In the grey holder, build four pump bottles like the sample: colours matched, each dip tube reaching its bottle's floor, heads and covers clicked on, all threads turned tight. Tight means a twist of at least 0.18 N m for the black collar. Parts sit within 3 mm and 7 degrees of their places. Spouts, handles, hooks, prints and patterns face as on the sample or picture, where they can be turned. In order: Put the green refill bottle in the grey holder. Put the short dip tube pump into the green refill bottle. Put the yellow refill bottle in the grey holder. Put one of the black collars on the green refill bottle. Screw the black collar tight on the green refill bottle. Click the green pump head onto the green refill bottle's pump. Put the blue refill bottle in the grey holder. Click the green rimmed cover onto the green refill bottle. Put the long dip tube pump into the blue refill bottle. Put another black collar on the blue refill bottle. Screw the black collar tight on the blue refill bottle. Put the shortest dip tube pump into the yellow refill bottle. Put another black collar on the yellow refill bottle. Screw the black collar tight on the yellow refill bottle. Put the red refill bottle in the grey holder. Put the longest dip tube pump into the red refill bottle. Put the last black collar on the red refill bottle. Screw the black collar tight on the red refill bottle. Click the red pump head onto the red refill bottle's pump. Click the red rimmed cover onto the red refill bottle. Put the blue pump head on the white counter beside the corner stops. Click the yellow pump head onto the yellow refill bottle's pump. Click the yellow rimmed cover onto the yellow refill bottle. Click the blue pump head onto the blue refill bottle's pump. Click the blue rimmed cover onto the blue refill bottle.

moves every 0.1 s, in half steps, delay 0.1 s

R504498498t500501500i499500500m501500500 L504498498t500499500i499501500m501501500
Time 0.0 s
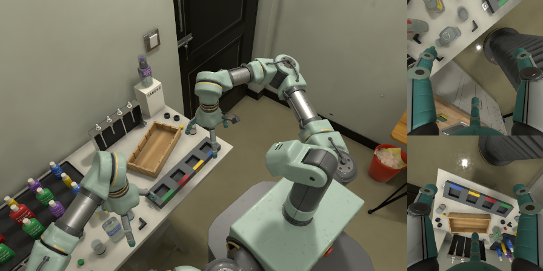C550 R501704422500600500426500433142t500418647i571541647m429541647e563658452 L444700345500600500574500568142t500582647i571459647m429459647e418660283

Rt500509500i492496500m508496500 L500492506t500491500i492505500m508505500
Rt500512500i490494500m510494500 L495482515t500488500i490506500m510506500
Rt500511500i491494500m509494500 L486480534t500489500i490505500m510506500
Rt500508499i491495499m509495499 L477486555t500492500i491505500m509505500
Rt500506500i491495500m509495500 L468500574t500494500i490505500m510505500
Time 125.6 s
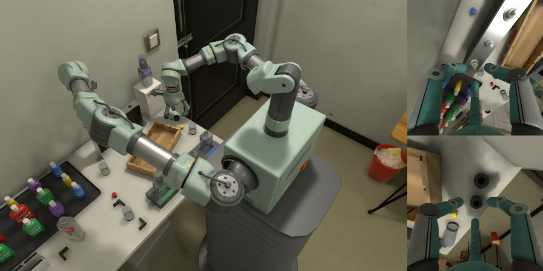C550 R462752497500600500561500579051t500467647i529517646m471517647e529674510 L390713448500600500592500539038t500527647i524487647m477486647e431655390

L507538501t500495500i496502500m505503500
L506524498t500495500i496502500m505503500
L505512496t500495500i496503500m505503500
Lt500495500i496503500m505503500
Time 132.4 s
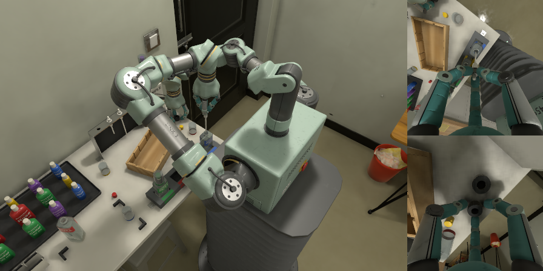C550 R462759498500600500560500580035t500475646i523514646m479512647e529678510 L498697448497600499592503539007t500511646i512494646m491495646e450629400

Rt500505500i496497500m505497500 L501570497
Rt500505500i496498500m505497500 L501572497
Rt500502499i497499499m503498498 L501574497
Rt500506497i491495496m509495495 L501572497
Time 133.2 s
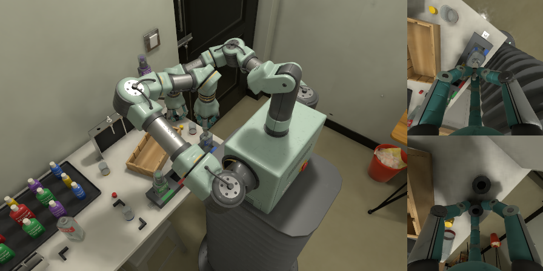C550 R462759498500600500560500580023t500481646i518511646m484509646e529678510 L498720448497600499592503539007t500511646i512493646m491495646e447644406

L500524496
L501518497
hold
hold
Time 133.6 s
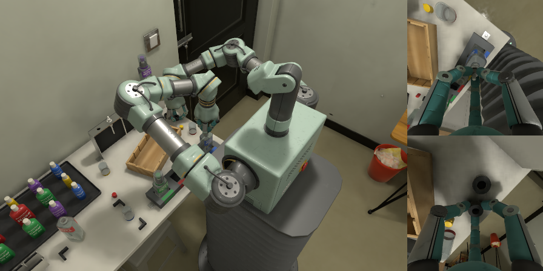C550 R462759498500600500560500580022t500482646i518510646m484509646e529678510 L498726448497600499592503539007t500511646i512493646m491495646e446647408

hold
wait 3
R498498496
hold
hold
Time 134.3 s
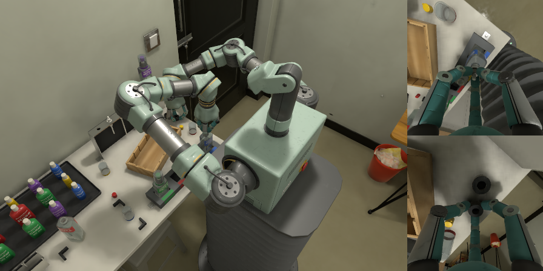C550 R462759498500600500560500580022t500482646i518510646m484509646e528678510 L498726448497600499592503539007t500511646i512493646m491495646e446647408

hold
L501496497t501491496i487507493m511507493
L501490497t500497499i496502498m504502498
L501472497t500501500i501500500m499500500
R503492497 L501452497t500502500i502499500m498499500
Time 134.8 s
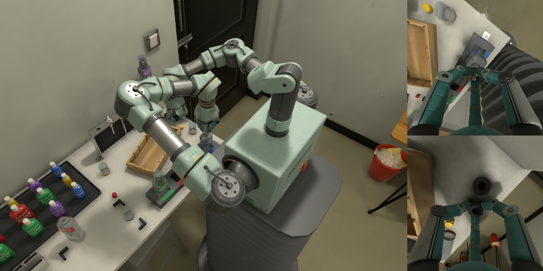C550 R462759498500600500560500580022t500482646i518510646m484509646e528678510 L498726448497600499592503539008t500512646i512493646m490495646e446647408

R503474497 L498436494t500503500i503498500m497498500
R503448497 L490430491t500504500i503498500m497498500
R501422497 L464436480t500505500i504497500m494496500
R502406495500498500500 L435448468t500504500i502499500
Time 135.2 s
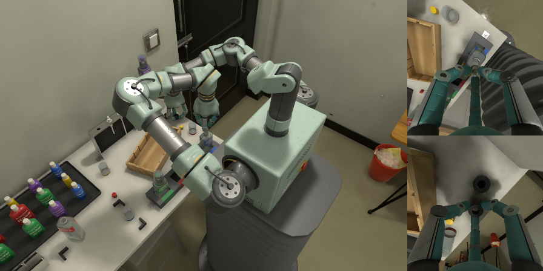C550 R462756498500600500560500580022t500482646i518510646m484509646e529676510 L497717448497600499592503539015t500515646i515492647m487493647e447641405

R510406483499480498500 L408466456t500503500
R521412467501458497500 L394480449499500498500
R536420446501428497500 L388490449
R550426432500408500500 L387496447501500497500
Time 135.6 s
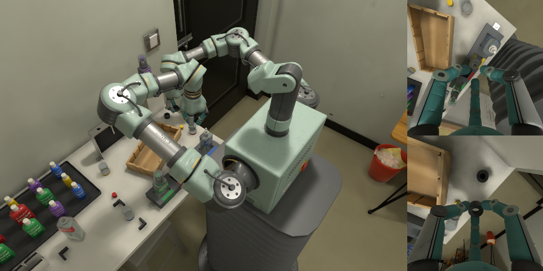C550 R463740496500600500552500586022t500482646i518510646m484509646e531666510 L483710442497600499592503539023t500519646i517490647m483490647e439637391

R556434425500394500500 L388502449
R557444424498388501500 L390508448501500497500
R554450426499386498500 L394514453
R553456428499386498500 L402520456
